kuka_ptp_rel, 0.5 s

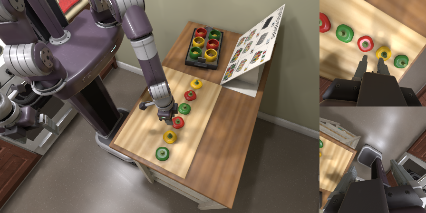R joints 61 -19 32 134 0 32 -13, 158 -362 316, 1 -1 -100, -74 -67 0, 94. L joints -33 54 18 80 -19 23 67, 471 -45 116, 16 5 -99, 29 -96 -1, 30. Torso joints 888. Base. Camera 628 -365 846, -27 42 -86, 89 45 -6

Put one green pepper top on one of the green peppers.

R: PTP_REL {A1 -0.08, A2 -0.11, A3 -0.03, A4 0.11, A5 -0.02, A6 0.01, A7 0.10}
L: PTP_REL {A1 -9.57, A2 18.01, A3 -9.91, A4 -23.46, A5 2.84, A6 15.24, A7 0.80}
